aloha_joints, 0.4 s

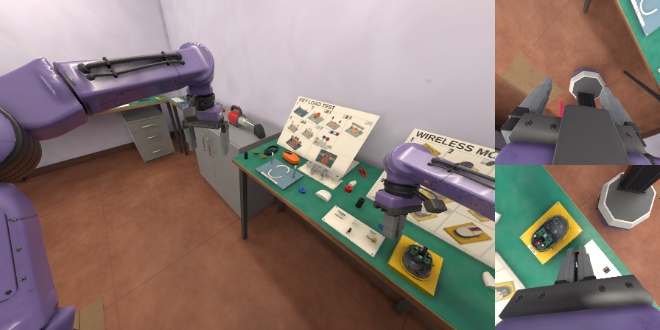R joints 120 49 61 88 -15 -137 63, 482 -319 904, -34 -14 -93, -38 93 0, 9. L joints 152 24 36 75 3 -114 62, 529 229 1082, 0 0 -100, 0 -100 0, 94. Torso joints 605. Base. Camera 135 20 1336, 78 18 -60, 22 -97 0
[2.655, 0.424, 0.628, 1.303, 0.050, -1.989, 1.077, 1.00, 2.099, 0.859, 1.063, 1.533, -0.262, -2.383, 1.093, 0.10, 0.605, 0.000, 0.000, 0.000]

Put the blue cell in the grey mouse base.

[2.655, 0.424, 0.628, 1.305, 0.049, -1.988, 1.077, 1.00, 1.968, 1.027, 1.305, 1.792, -0.524, -2.530, 0.524, 0.00, 0.605, 0.000, 0.000, 0.000]
